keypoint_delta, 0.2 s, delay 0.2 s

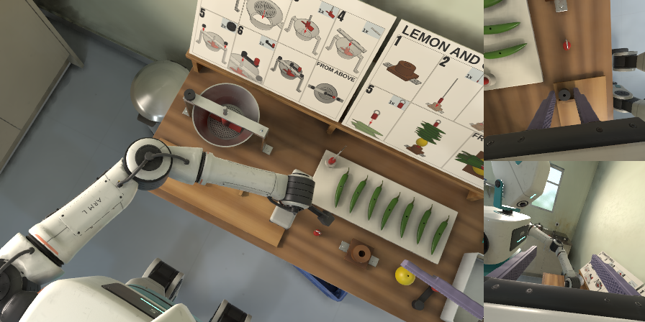R 204 650 -66, -81 7 59, 57 -16 81, 128. L 115 1129 136, 0 100 0, -45 0 -89, 42. Base. Camera 1915, 0 97 22, 100 0 0

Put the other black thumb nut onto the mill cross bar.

L500500500519500538481500462 B500500500
